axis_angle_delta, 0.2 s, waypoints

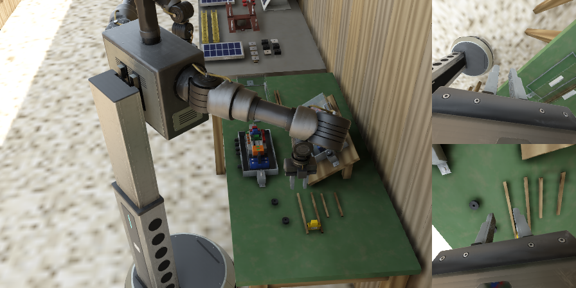R 340 -421 101, 0 0 -100, 82 -58 0, 36. L 395 349 229, 0 0 -100, 99 -13 0, 20. Base. Camera -591 -1209 1329, 45 62 -65, 78 -62 -5

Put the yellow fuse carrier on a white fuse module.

right position: -2.2 -5.9 0.0; rotation: -0.50 -0.76 -0.41 0.3
left position: 0.0 0.1 0.0; rotation: -0.43 0.62 -0.66 0.1
base: 0.0 0.0 0.0
